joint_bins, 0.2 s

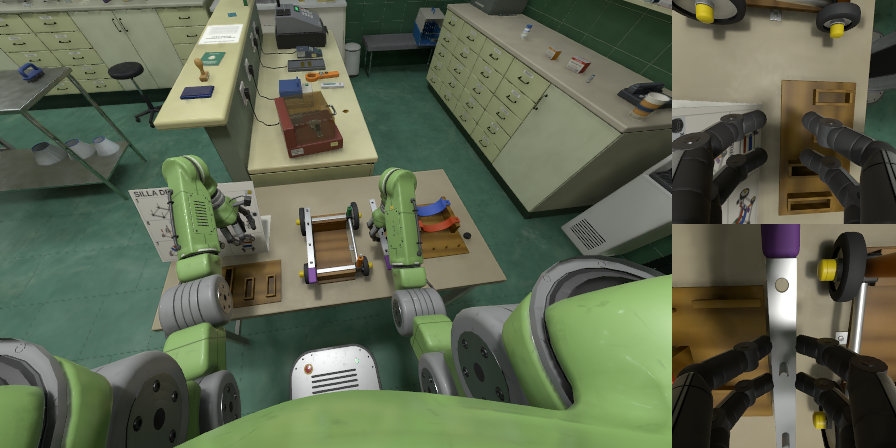R joints 4 -8 48 76 115 153 22, 487 -227 123, 1 -1 -100, 0 100 -1, 14, tips 19 -15 145, 18 15 145, -18 15 145, -18 -15 145. L joints 11 -2 75 35 127 157 108, 515 222 183, -10 -25 -96, -99 0 11, 29, tips 18 22 146, 18 -23 147, -18 -22 146, -18 23 147. Torso joints 791. Base. Head -8 56. Camera 104 -10 798, 55 -8 -83, -14 -99 0

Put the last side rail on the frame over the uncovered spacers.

109 118 153 120 107 152 126 0 128 128 128 128 128 128 128 128 128 128 128 128 128 128 128 128 128 128 128 59 128 128 128 128 128 128 128 128 128 128 128 128 128 128 128 128 128 128
